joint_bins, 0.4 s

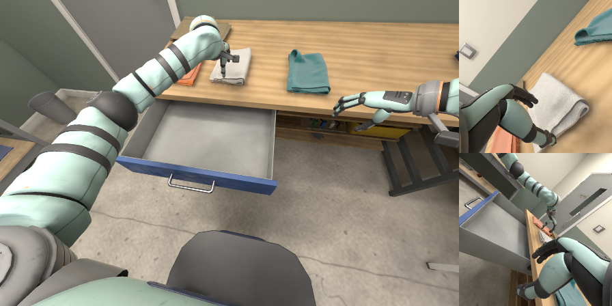R joints 48 76 -22 111 123 -65 -9, 524 -218 907, 11 22 -97, 44 86 25, 52, tips 13 7 105, 18 71 105, 3 71 105. L joints 83 39 -47 68 58 -75 65, 762 159 879, 21 1 -98, -98 1 -21, 60, tips 13 -5 106, 18 -77 106, 4 -79 105. Torso joints 141. Base. Head 12 46. Camera 207 15 1230, 47 14 -87, 19 -98 -5

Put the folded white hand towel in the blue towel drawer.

128 128 128 128 128 128 128 165 128 128 128 128 128 128 128 128 128 131 114 125 97 124 144 114 140 129 111 126 128 140 127 128 137 127 128 128 128 128 128 128
